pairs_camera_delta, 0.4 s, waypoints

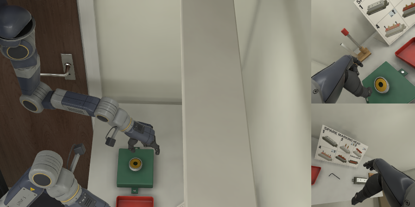R -151 307 1351, -3 61 79, 91 35 -24, 96, tips 15 -12 123, 21 106 124, 4 106 125, -13 107 122, -28 104 102. L -37 169 1843, 7 62 78, -99 -7 14, 48, tips 15 -4 123, 15 -90 125, 6 -43 74, -10 -40 66, -22 -39 60. Base. Camera 1664, 2 -61 -79

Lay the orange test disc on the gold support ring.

R: position x=+0 y=+0 z=+0 | L: position x=+81 y=-36 z=+41 rotation rx=-0.3 ry=+5.3 rz=-8.6 grip=-18 thumb thumb_x=+0 thumb_y=-13 thumb_z=-9 index index_x=+0 index_y=+13 index_z=-10 middle middle_x=+0 middle_y=+0 middle_z=-2 ring ring_x=+0 ring_y=+0 ring_z=-2 little little_x=+1 little_y=+0 little_z=-2 | base forward=+0 left=+0 turn_left=+0.0
